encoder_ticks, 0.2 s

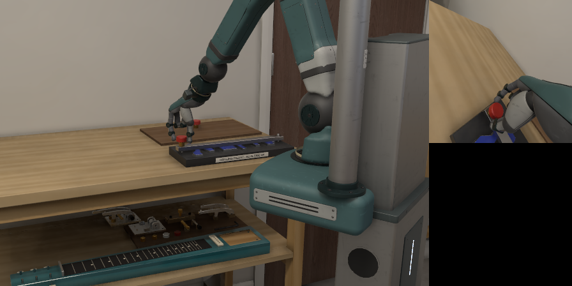R joints 10 12 130 0 0, 522 -66 69, 0 0 -100, 98 -17 0, 20, tips 7 21 125, 25 68 126, 6 44 69. Torso joints 581. Base. Camera -416 1090 454, 56 -79 -26, -81 -58 1
2161,2189,3531,2052,2048,20,7,21,125,25,68,126,6,44,69,581,0,0,2048

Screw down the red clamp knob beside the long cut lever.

2162,2189,3531,2052,2048,8,-2,31,124,32,60,125,6,44,68,581,0,0,2048
